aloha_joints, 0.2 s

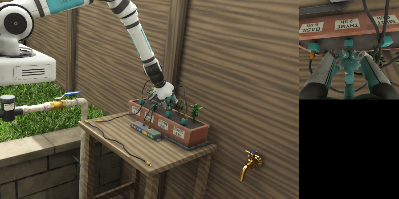R joints 8 60 87 -60 -6 23, 785 -79 955, 59 0 -81, 69 51 51, 11, tips 0 -13 146, 10 -3 146, 3 6 136, 13 -17 93, -6 -3 137. Torso joints 865. Camera -270 -1042 1432, 65 69 -31, 75 -66 10
[0.140, 1.044, 1.517, -1.051, -0.101, 0.403, 0.07, 0.000, -0.013, 0.146, 0.010, -0.003, 0.146, 0.003, 0.006, 0.136, 0.013, -0.017, 0.093, -0.006, -0.003, 0.137, 0.865]

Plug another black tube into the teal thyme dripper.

[0.141, 1.044, 1.516, -1.083, -0.100, 0.436, 0.09, 0.000, -0.011, 0.144, 0.002, -0.001, 0.142, -0.006, -0.010, 0.121, 0.013, -0.017, 0.094, 0.011, 0.006, 0.122, 0.865]
